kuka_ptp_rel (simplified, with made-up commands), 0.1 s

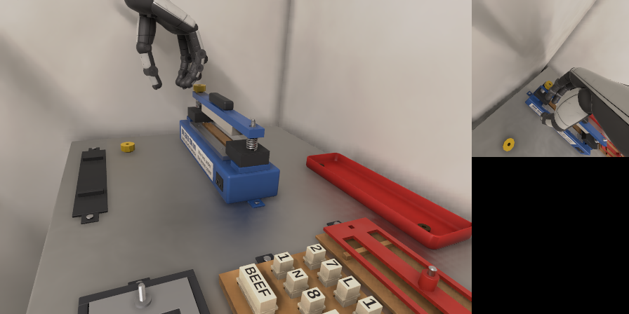R joints -22 4 86 -40 68 18, 638 186 167, 1 1 -100, 99 -14 1, 38, tips 21 37 177, 30 96 178, 5 96 178, -18 97 172, -39 99 155. Torso joints 326. Base. Camera 270 -430 266, 64 67 -38, 73 -68 5

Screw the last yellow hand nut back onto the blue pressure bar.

PTP_REL {A1 -1.84, A2 -2.02, A3 4.30, A4 -2.32, A5 -0.71, A6 5.45}
GRIP(37.5)
